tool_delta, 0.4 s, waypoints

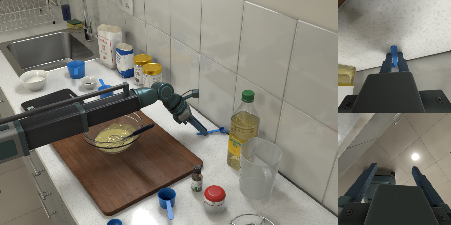R -59 879 222, -1 100 0, -24 0 -97, 80. L 120 823 1124, 64 76 8, -14 1 99, 12. Camera 1748, -1 55 84, 100 1 0

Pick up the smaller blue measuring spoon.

R500500500 L500498500500500500488
